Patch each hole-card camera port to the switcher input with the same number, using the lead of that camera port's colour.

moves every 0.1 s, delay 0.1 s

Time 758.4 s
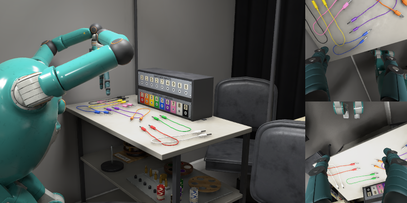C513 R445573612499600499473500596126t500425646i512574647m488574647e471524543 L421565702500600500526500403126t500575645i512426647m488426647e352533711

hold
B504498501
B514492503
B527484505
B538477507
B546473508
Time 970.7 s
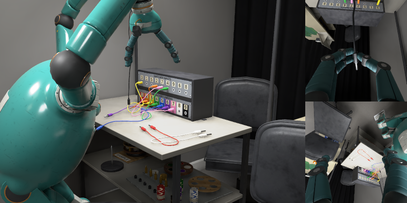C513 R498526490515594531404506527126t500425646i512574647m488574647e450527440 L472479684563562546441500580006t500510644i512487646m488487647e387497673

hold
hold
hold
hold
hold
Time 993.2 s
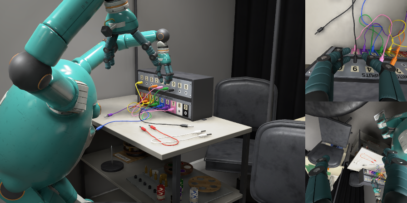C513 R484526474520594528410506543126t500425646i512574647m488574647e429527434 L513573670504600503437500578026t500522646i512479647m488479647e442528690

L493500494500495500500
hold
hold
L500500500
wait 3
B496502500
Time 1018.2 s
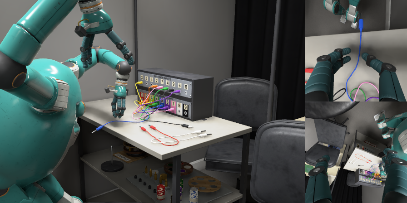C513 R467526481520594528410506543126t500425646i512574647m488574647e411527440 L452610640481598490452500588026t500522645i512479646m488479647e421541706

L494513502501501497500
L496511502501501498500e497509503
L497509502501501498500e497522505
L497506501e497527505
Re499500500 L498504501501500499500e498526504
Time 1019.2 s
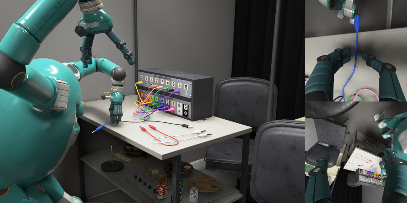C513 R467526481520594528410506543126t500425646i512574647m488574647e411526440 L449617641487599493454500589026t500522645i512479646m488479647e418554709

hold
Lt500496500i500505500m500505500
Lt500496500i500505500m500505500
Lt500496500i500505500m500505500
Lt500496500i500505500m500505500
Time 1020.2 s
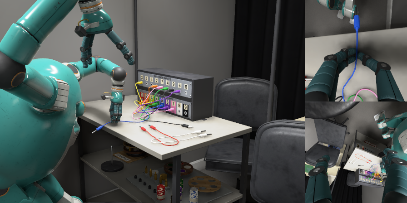C513 R467526481520594528410506543126t500425646i512574647m488574647e411526440 L449618641487599493454500589002t500511645i512492647m488492647e418554709

Lt500495500i500506500m500506500
Lt500496499i500506499m500506499
Lt500485493i500513494m500513494
Lt500473485i500522488m500522488
Lt500466477i500528483m500528483
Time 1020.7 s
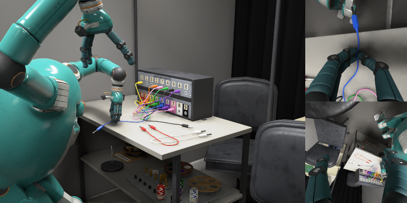C513 R467526481520594528410506543126t500425646i512574647m488574647e411526440 L449618641487599493454500589000t500511647i512495648m488495648e418554709

Lt500468478i500526484m500526484
Lt500469479
hold
Lm500522486
hold
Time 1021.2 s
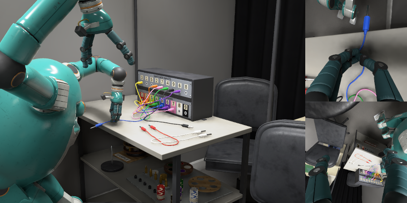C513 R467526481520594528410506543126t500425646i512574647m488574647e411526440 L449618641487599493454500589000t500506645i512501645m488500646e418554709

L500498500500501500500
L501496501500503500500
L502492503500505500500
L503488504500509500500
L504486507500513500500
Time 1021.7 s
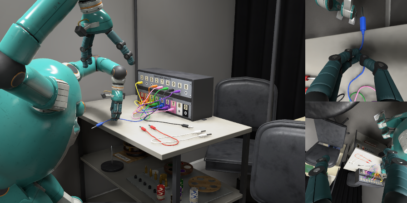C513 R467526481520594528410506543126t500425646i512574647m488574647e411526440 L449616642486599494458500591000t500506644i512501645m488500646e418553709

L504487511500517499500
L504490514500522498500t500471481i500521487
L503495518500527497500
L503500520501530497500
L503504521501530496500
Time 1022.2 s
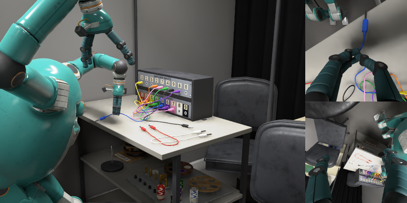C513 R467526481520594528410506543126t500425646i512574647m488574647e411526440 L451610648488599499493501600000t500506645i512501645m488500646e414549710

L503507521500527496500
L503509520499522496500
L504510517499518496500
L504511514499516497500
L503510511499513497500
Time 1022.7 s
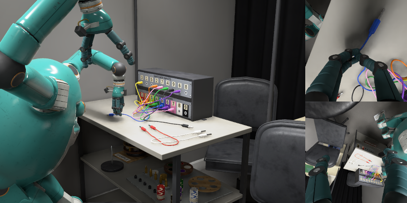C513 R467526481520594528410506543126t500425646i512574647m488574647e411526440 L453614659496600502538500592000t500505645i512501645m488500646e404541710

L503509509499510497500
L502506506500507498500
L501504504500505499500
hold
L500501501500501500500
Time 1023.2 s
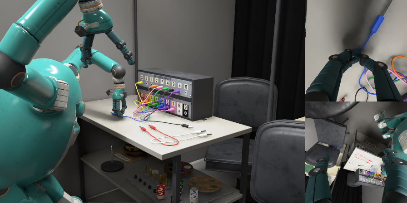C513 R467526481520594528410506543126t500425646i512574647m488574647e411526440 L455618663500600500555500584000t500505645i512501645m488500646e400538709

hold
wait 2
Lt500476484i500517489m500518489
Lt500491493i500502496m500503496
Lt500508500i500486501m500487500
Lt500514501i500482502m500482501
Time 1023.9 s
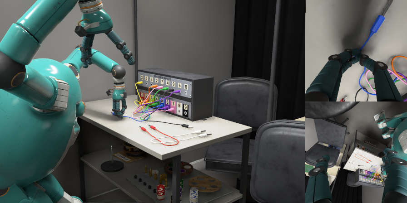C513 R467526481520594528410506543126t500425646i512574647m488574647e411526440 L455619663500600500555500584000t500505644i512500645m488500645e400538709

Lt500516503i500480503m500480503
Lt500512502i500485501m500483502
Lt500503501i500490500m500489501
Lt500501500i500492500m500491500
L500497499t500502500i500494500m500493500
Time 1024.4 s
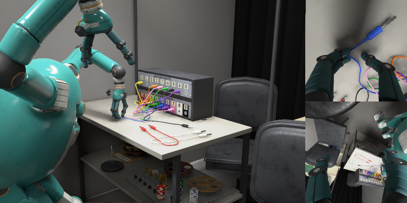C513 R467526481520594528410506543126t500425646i512574647m488574647e411526440 L455618663500600500555500584024t500521646i512479647m488479646e400538709

L500493499t500502500i500497500
L500485500i500499500m500498501
L501475501499498500500i500502500m500501501
L501469503499493500500i500504500m500503501
L502469506500486500500i500505500m500504500
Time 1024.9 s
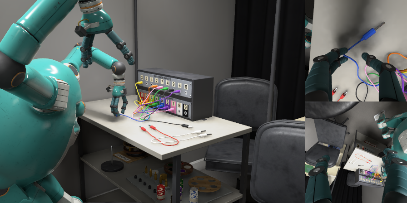C513 R467526481520594528410506543126t500425646i512574647m488574647e411526440 L455612663500600500554500584033t500522646i512472647m488472647e398535708

L502476508500478499500i500505500m500504500
L500486509500471499500i500504500
L498494510500468500500i500504500m500503500
L496498510499467500500i500503499m500502499e489493496
L495500510500466499500
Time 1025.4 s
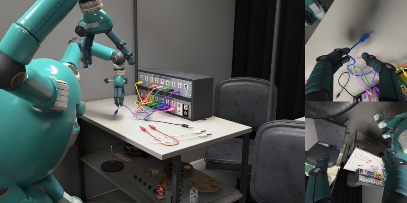C513 R467526481520594528410506543126t500425646i512574647m488574647e411526440 L455601668501600500513500599027t500522646i512478647m488478647e392528706

L495500509500466499500i500502499m500501499
L494500509500466499500
L493500509500466499500
L493500508500467500500i500500501
L494500508500467500500m500499501
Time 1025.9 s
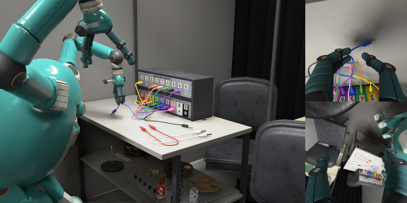C513 R467526481520594528410506543126t500425646i512574647m488574647e411527440 L452601673502600501450500587025t500522646i512480646m488480646e386523702

L494500509500466499500i500499500
L494500509500466499500
L493500508500466500500
L493500508501466500500
L493500508501466500500
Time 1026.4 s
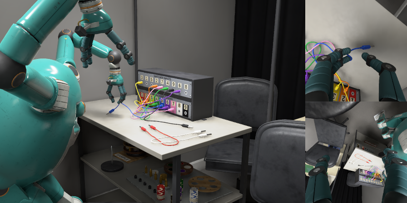C513 R467526481520594528410506543126t500425646i512574647m488574647e411527440 L449601677501600502411500546026t500522646i512479646m488478647e382517698

L493500508500467499500i500499500
L493500508500467499500e494492493
L493500508501466500500
L493500508501467500500
L493501507500470500500i500499501
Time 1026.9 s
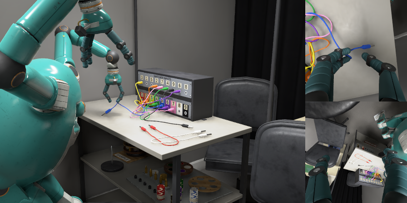C513 R467526481520594528410506543126t500425646i512574647m488574647e411526440 L445601681500600503401500483026t500522646i512479646m488478647e379512694

L495506505500476500500m500501499
L497513504500485500500
L499515502500492500500m500502499
L500511501
L500506500
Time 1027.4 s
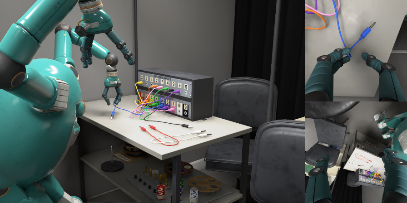C513 R467526481520594528410506543126t500425646i512574647m488574647e411526440 L443606684497600503419499442026t500522646i512479647m488478647e380510693

hold
Li500499500
hold
hold
L500499500
L500496500500501500500m500502500
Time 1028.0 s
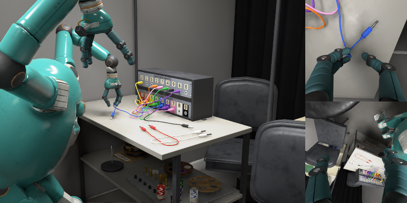C513 R467526481520594528410506543126t500425646i512574647m488574647e411526440 L443607684497600503419500441026t500522646i512479647m488479646e381510693

L502490499500503500500
L504481498500510500500
L507474497500519500500
L509474495500528500500
L510480494500534500500
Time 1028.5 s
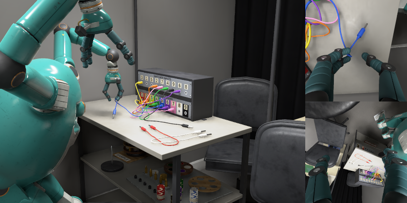C513 R467526481520594528410506543126t500425646i512574647m488574647e411526440 L445598683498600503408500460026t500522646i512479647m488479647e378510692

L510489495501536500500
L511497495501537501500
L511500495500537501500
L511500495500537500500
L510500495500537500500m500500499
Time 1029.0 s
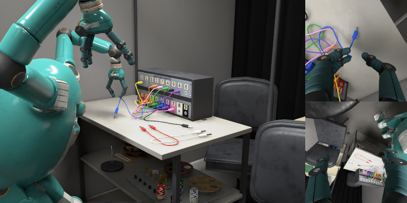C513 R467526481520594528410506543126t500425646i512574647m488574647e411526440 L451594680501600504404500528026t500522646i512479647m488480647e380515697

L510501495500537500500
L510501495501537500500
L510500495501537500500
L511500495500537500500i500500499m500499501
L511500495500537500500i500501500
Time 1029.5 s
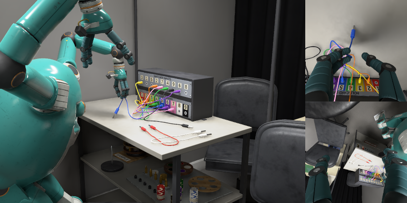C513 R467526481520594528410506543126t500425646i512574647m488574647e411526440 L456594678504600503440500580026t500522646i512479647m488479646e385521702

L510500495500537500500i500501500
L510500495500537500500i500500501
L510500495500535500500
L509500496501531500500
L506500497501523500500
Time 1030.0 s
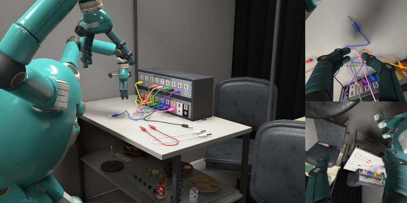C513 R467526481520594528410506543126t500425646i512574647m488574647e411526440 L462594675505600499511500599026t500522646i512479647m488478647e390527705

L504500498500514500500
L502500499500506500500
hold
L500501500500500500500
hold
hold
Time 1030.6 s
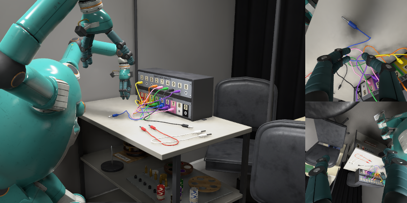C513 R467526481520594528410506543126t500425646i512574647m488574647e411526440 L464594674505600499529500596026t500522646i512479647m488478647e393529706

hold
B497498505
B488494519
B476488537
B468483549
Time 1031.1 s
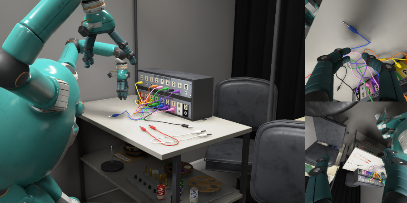C513 R468527482518594529408506539126t500425646i512574647m488574647e412526439 L457595675505600498525500597026t500522646i512479647m488478647e388529705

B467482550
B474486540
L502501501 B486492522
hold
hold
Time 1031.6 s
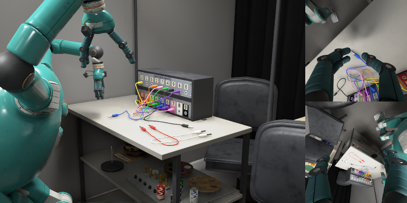C513 R466526484515594531404506526126t500425646i512574647m488574647e419526435 L429594674506600500511500599026t500522646i512479647m488478647e354529694

hold
hold
hold
hold
hold
